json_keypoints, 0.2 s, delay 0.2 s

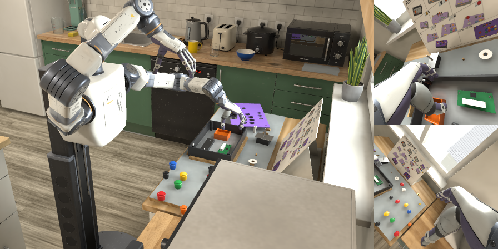R 420 -120 519, 0 0 -100, 97 26 0, 96, tips 15 -12 123, 21 106 124, 4 106 125, -13 107 122, -28 104 102. L 549 345 120, -2 1 -100, -88 -48 1, 66, tips 15 -6 124, 23 -87 125, 6 -88 125, -10 -40 66, -21 -40 59. Camera 795 -1181 897, -26 85 -45, 95 30 2
{"right": {"points": [420.0, -119.4, 639.2, 363.8, -134.5, 519.3, 476.0, -104.8, 519.1], "thumb": [15.0, -12.0, 123.1], "index": [21.1, 105.6, 124.2], "middle": [4.0, 106.3, 125.3], "ring": [-12.5, 106.7, 121.6], "little": [-28.1, 104.4, 102.2]}, "left": {"points": [551.2, 343.6, 240.1, 511.4, 324.6, 120.4, 587.1, 366.1, 119.8], "thumb": [14.6, -6.2, 124.3], "index": [23.3, -87.4, 125.5], "middle": [6.4, -87.6, 125.3], "ring": [-9.9, -40.0, 66.3], "little": [-21.1, -39.5, 59.5]}}

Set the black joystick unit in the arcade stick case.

{"right": {"points": [420.3, -119.6, 638.9, 364.0, -134.6, 519.0, 476.2, -104.9, 518.8]}, "left": {"points": [607.0, 379.8, 241.9, 576.7, 348.8, 122.0, 634.5, 412.6, 121.8], "thumb": [14.7, -6.1, 124.3], "index": [23.2, -87.6, 125.5], "middle": [6.4, -87.8, 125.3], "little": [-21.5, -39.6, 59.1]}}
